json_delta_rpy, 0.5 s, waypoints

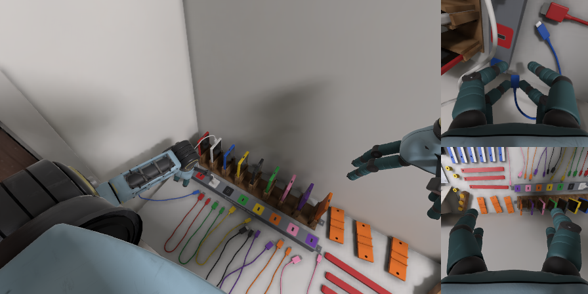R 453 -109 427, 0 0 -100, 0 100 0, 112, tips 19 -66 131, 19 66 131, -19 66 131, -19 -66 131. L 395 405 75, 17 30 -94, -93 -25 -25, 30, tips 19 28 131, 19 -18 131, -19 -13 131, -19 15 131. Base. Camera 116 45 771, 52 36 -78, 57 -82 0

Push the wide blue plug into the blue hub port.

{"right": {"position": {"x": -0.1, "y": -0.1, "z": -0.1}, "rotation": {"roll": 0.1, "pitch": 0.0, "yaw": 0.0}}, "left": {"position": {"x": 45.4, "y": 7.8, "z": -5.8}, "rotation": {"roll": 3.9, "pitch": 14.5, "yaw": -11.0}, "thumb": {"thumb_x": 0.0, "thumb_y": -0.6, "thumb_z": -0.2}, "index": {"index_x": 0.0, "index_y": -0.3, "index_z": 0.1}, "middle": {"middle_x": 0.0, "middle_y": 11.1, "middle_z": -4.7}, "ring": {"ring_x": 0.0, "ring_y": -12.4, "ring_z": -4.9}}}
